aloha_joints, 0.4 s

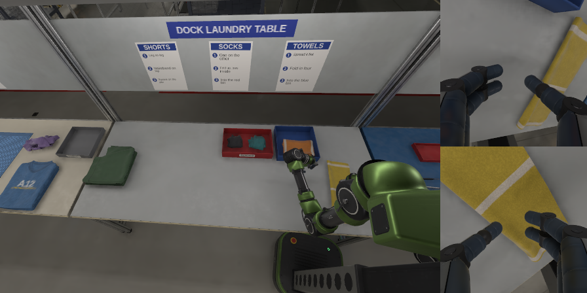R joints -35 -9 116 12 -75 158, 367 -1 102, -6 -9 -99, -55 -83 11, 28, tips 0 -23 145, 12 22 147, -12 22 147. L joints 25 -5 110 62 -101 100, 444 235 137, 12 -32 -94, 33 -88 34, 28, tips 0 23 145, 12 -22 146, -12 -22 146. Torso joints 706. Base. Camera -213 571 1248, 53 17 -83, 24 -97 -5
[0.442, -0.087, 1.919, 1.079, -1.771, 1.753, 0.22, 0.000, 0.023, 0.145, 0.012, -0.022, 0.146, -0.012, -0.022, 0.146, -0.607, -0.160, 2.017, 0.215, -1.304, 2.762, 0.22, 0.000, -0.023, 0.145, 0.012, 0.022, 0.147, -0.012, 0.022, 0.147, 0.706, 0.000, 0.000, 0.000]

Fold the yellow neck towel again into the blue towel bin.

[0.443, -0.087, 1.919, 1.079, -1.771, 1.753, 0.22, 0.000, 0.023, 0.146, 0.012, -0.022, 0.146, -0.012, -0.022, 0.146, -0.538, -0.203, 2.055, 0.239, -1.310, 2.721, 0.22, 0.000, -0.023, 0.145, 0.012, 0.022, 0.147, -0.012, 0.022, 0.147, 0.706, 0.000, 0.014, 0.020]
